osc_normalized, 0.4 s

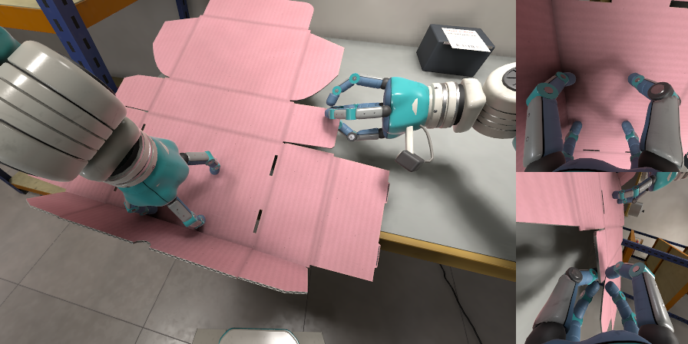R 468 -107 858, 28 91 -30, 55 10 83, 12, tips 0 -9 122, 15 0 117, 0 16 117, -15 0 117. L 358 122 795, 37 -10 -92, 80 55 26, 96, tips 0 55 123, 55 0 123, 0 -55 123, -54 0 123. Base. Head 1 51. Camera 151 2 1094, 63 2 -78, 2 -100 0

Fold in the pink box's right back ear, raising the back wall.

[0.005, 0.000, 0.009, 0.000, 0.000, 0.000, 1.00, 0.000, 0.000, 0.000, -0.036, 0.000, -0.009, 0.000, -0.039, -0.011, 0.043, 0.000, -0.014, 0.000, 0.000, 0.000, 0.000, 0.000, 0.000, -0.53, 0.000, 0.000, 0.000, 0.000, 0.000, 0.000, 0.000, 0.000, 0.000, 0.000, 0.000, 0.000, 0.000, 0.000, 0.000, 0.000, 0.000]
